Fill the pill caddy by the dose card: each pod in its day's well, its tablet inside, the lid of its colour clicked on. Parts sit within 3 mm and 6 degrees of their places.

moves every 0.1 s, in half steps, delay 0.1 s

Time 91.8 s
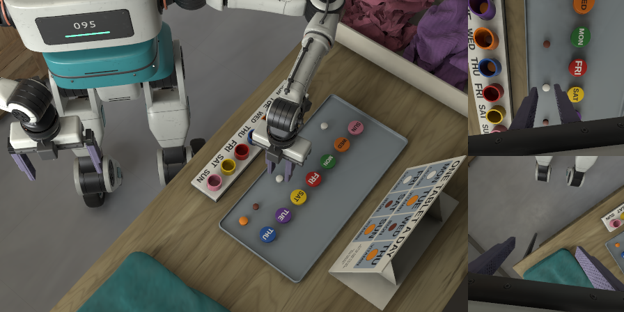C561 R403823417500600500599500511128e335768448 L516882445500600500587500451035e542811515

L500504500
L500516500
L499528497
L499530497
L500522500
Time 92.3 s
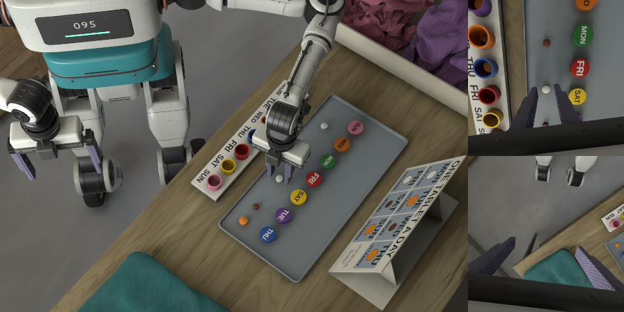C561 R403823416500600500599500511128e335768448 L516888444500600500587500451035e542812515

L500510500
hold
L500500500
hold
L500500500500500500483
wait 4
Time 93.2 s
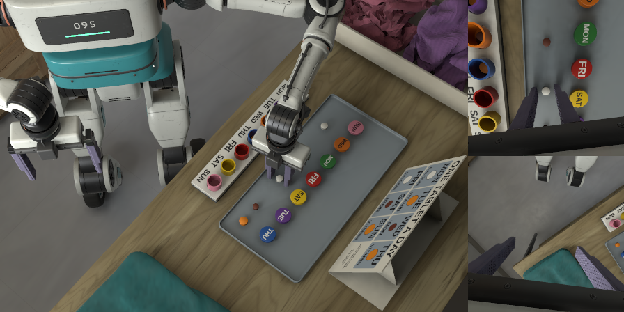C561 R403823416500600500599500511128e335768448 L516889444500600500587499451018e542812515

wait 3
L500500500500500500495
hold
L500500500500500500495
hold
L495488504
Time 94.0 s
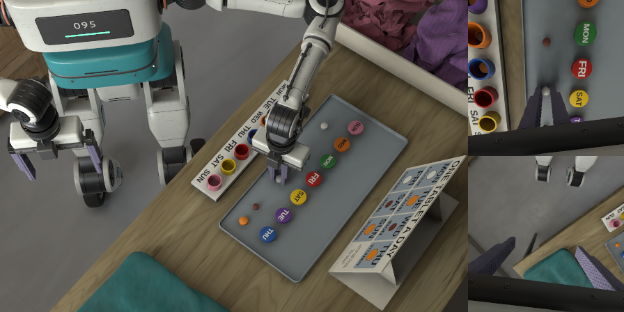C561 R403823416500600500599500511128e335768448 L516889444500600500587499451017e542812515

L486466510
L466452525
L438452545
L423464557502500501500
L421482557
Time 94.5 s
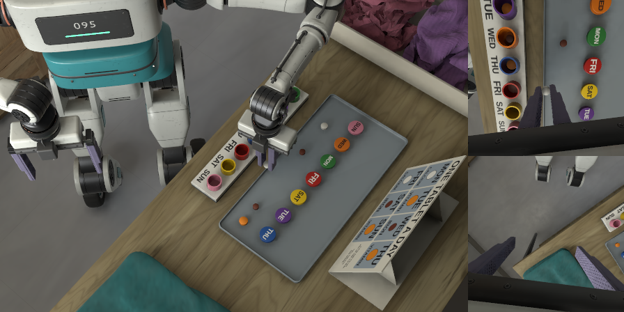C561 R403823417500600500599500511128e335768448 L504878453501600499587499451017e542810518

L434496548
L453504534
L473512518
L490518508
L497516501
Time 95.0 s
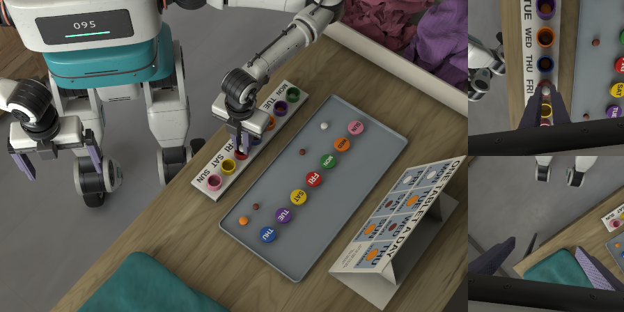C561 R403823417500600500599500511128e335768448 L493880461500600500587500451017e542810518

L500508500
hold
hold
L500500500500500500515
hold
hold
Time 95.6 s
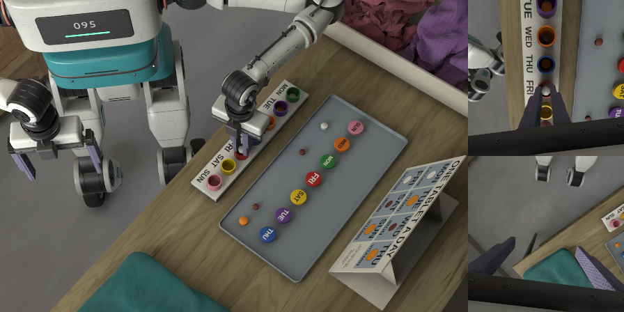C561 R403823416500600500599500511128e335768448 L493881461500600500587500451018e542811518

hold
hold
hold
hold
hold
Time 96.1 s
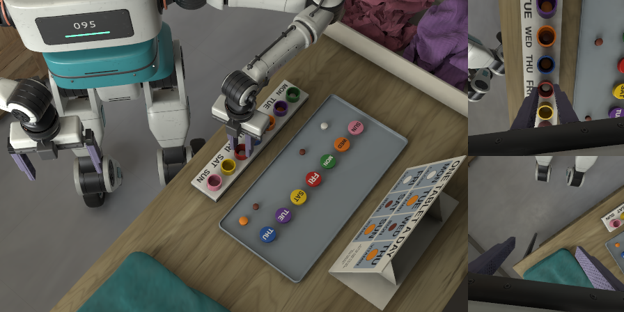C561 R403823416500600500599500511128e335768448 L493881461500600500587500451032e542811518

L506490477
L512482450e496500466
L517488420e491504446
L524500400e484508431
L524512393e476512424
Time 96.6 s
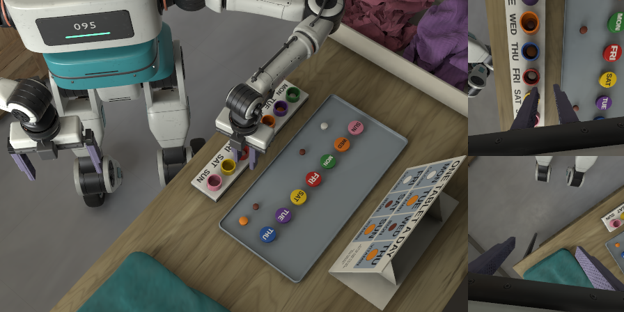C561 R403823416500600500599500511128e336768448 L498879442500600500587501451032e540812507

L524520396e475512430
L520520417
L515514442
L508506470
hold
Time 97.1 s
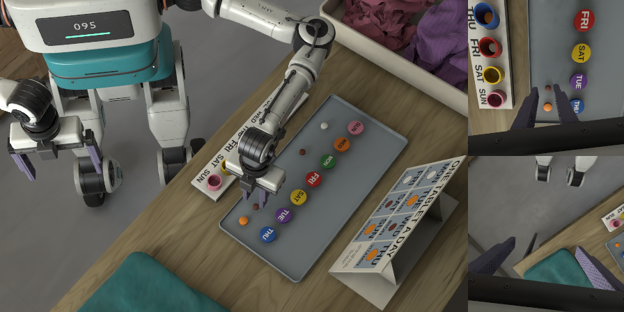C561 R403823416500600500599500511128e336768448 L502882426500600501587500451032e535814493

hold
hold
L500518500
L499532497
L500532500
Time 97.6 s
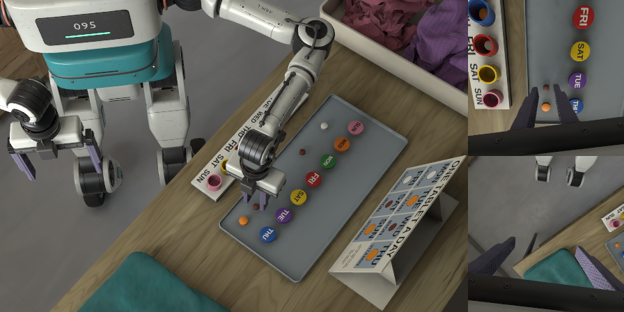C561 R403823417500600500599500511128e336768448 L502886426500600500587500451032e534815493

L500522500
hold
hold
hold
L500500500500500500483
hold
